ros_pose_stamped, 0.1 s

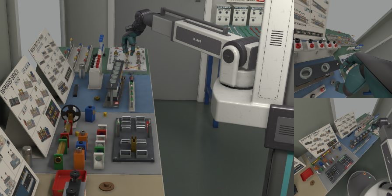R 642 -382 169, -2 1 -100, 77 -64 -2, 39, tips 15 20 122, 24 73 123, 7 74 123, -8 31 78, -18 32 70. Base. Camera -21 1790 849, 23 -90 -38, -96 -26 3
pose: {position: {x: 0.6423, y: -0.3816, z: 0.1693}, orientation: {x: -0.905, y: -0.426, z: 0.009, w: 0.009}}
gripper: {position: 0.0388}
thumb: {thumb_x: 0.0151, thumb_y: 0.0196, thumb_z: 0.1220}
index: {index_x: 0.0239, index_y: 0.0732, index_z: 0.1230}
middle: {middle_x: 0.0067, middle_y: 0.0736, middle_z: 0.1231}
ring: {ring_x: -0.0084, ring_y: 0.0312, ring_z: 0.0783}
little: {little_x: -0.0181, little_y: 0.0324, little_z: 0.0703}
base: {forward: 0.0000, left: 0.0000, turn_left: 0.000}

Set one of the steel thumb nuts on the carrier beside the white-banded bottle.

pose: {position: {x: 0.6378, y: -0.4129, z: 0.1420}, orientation: {x: -0.942, y: -0.336, z: -0.002, w: 0.001}}
gripper: {position: 0.0377}
thumb: {thumb_x: 0.0150, thumb_y: 0.0214, thumb_z: 0.1215}
index: {index_x: 0.0238, index_y: 0.0740, index_z: 0.1230}
middle: {middle_x: 0.0062, middle_y: 0.0739, middle_z: 0.1230}
ring: {ring_x: -0.0084, ring_y: 0.0308, ring_z: 0.0771}
little: {little_x: -0.0175, little_y: 0.0320, little_z: 0.0704}
